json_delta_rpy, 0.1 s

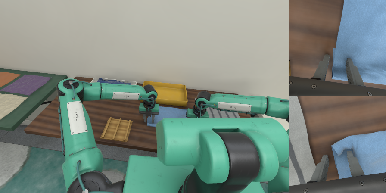R 547 -142 13, 0 4 -100, 6 100 4, 40. L 566 117 13, 0 -5 -100, -6 -100 5, 36. Base. Camera -68 114 698, 78 5 -62, 9 -100 4

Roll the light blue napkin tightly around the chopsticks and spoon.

{"right": {"position": {"x": -0.2, "y": 0.6, "z": -0.5}, "grip": 0.33}, "left": {"position": {"x": 0.1, "y": -0.1, "z": -0.4}}}
